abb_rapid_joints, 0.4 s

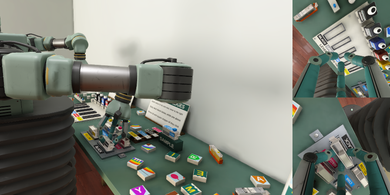R joints 89 31 -98 118 -107 100 115, 341 -101 37, -32 2 -95, -45 88 17, 29, tips 0 -22 146, 20 11 146, -19 11 146. L joints 101 73 -93 118 -123 117 5, 396 383 129, 0 0 -100, 100 -2 0, 17, tips 0 16 147, 14 -8 147, -14 -9 146. Torso joints 266. Base. Camera 42 -746 390, 56 79 -26, 82 -56 5
T_ROB_R: MoveAbsJ [88.8,31.2,-98.1,117.5,-106.9,99.7,115.3], vmax, fine, tool0;
T_ROB_R: g_MoveTo 29.1;
T_ROB_R: Set_thumb [0.0,-22.2,146.2];
T_ROB_R: Set_index [20.0,11.4,146.4];
T_ROB_R: Set_middle [-19.4,11.2,146.0];
T_ROB_L: MoveAbsJ [101.2,72.8,-92.5,117.6,-122.9,117.5,4.7], vmax, fine, tool0;
T_ROB_L: g_MoveTo 16.9;
T_ROB_L: Set_thumb [0.0,16.5,146.7];
T_ROB_L: Set_index [14.5,-8.3,146.7];
T_ROB_L: Set_middle [-13.9,-8.5,146.4];
Set_torso [265.9];
Set_base [0.0,0.0,0.0];

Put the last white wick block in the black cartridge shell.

T_ROB_R: MoveAbsJ [90.0,30.9,-98.1,119.8,-108.6,99.8,117.3], vmax, fine, tool0;
T_ROB_R: g_MoveTo 10.8;
T_ROB_R: Set_thumb [0.0,-13.7,143.3];
T_ROB_R: Set_index [9.2,5.1,141.9];
T_ROB_R: Set_middle [-9.8,6.0,141.8];
T_ROB_L: g_MoveTo 17.1;
T_ROB_L: Set_thumb [0.0,16.2,146.6];
T_ROB_L: Set_index [14.2,-8.6,146.4];
T_ROB_L: Set_middle [-13.8,-8.6,146.4];
